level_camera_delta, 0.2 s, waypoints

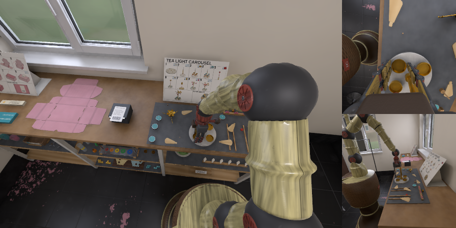R 157 814 406, 0 100 0, -7 0 100, 50. Base. Camera 865, 0 82 57, 100 0 0

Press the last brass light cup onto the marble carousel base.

R500500500500501500503 B500500500
